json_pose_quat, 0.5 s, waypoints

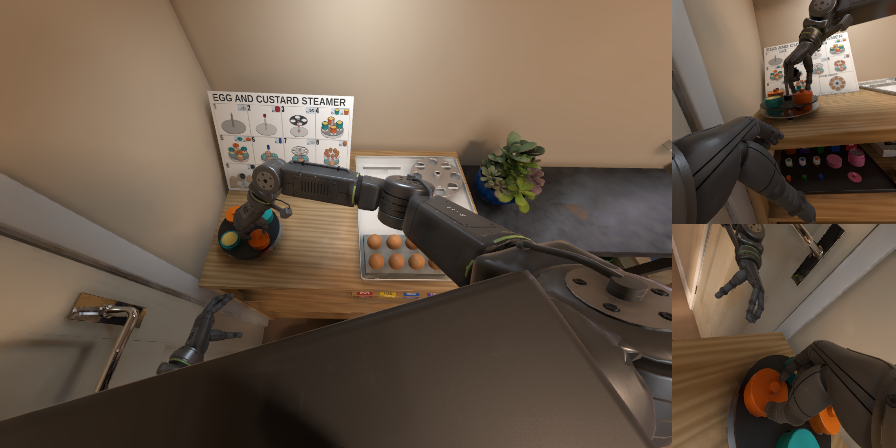R 451 127 74, 0 2 -100, -24 97 2, 19, tips 13 15 104, 13 58 106, 5 36 62, -8 33 55, -18 33 50. L 265 218 8, 27 -57 -78, -96 -9 -27, 81, tips 13 10 103, 18 -89 104, 3 -90 105, -11 -90 102, -24 -88 86. Base. Head -15 60. Camera 116 -16 631, 48 -13 -87, -26 -97 0
{"right": {"position": [0.451, 0.127, 0.074], "rotation": [0.001, 0.122, -0.992, -0.009], "gripper": 0.019, "thumb": [0.013, 0.015, 0.104], "index": [0.013, 0.058, 0.106], "middle": [0.005, 0.036, 0.062], "ring": [-0.008, 0.033, 0.055], "little": [-0.018, 0.033, 0.050]}, "left": {"position": [0.265, 0.218, 0.008], "rotation": [0.115, 0.668, -0.665, 0.315], "gripper": 0.081, "thumb": [0.013, 0.010, 0.103], "index": [0.018, -0.089, 0.104], "middle": [0.003, -0.090, 0.105], "ring": [-0.011, -0.090, 0.102], "little": [-0.024, -0.088, 0.086]}, "base": [0.000, 0.000, 0.000], "head": [-0.260, 1.047]}

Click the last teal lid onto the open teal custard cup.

{"right": {"position": [0.445, 0.083, 0.100], "rotation": [0.001, 0.081, -0.997, -0.008], "gripper": 0.017, "thumb": [0.013, 0.018, 0.104], "index": [0.013, 0.059, 0.106], "middle": [0.005, 0.036, 0.063], "ring": [-0.008, 0.034, 0.055]}}
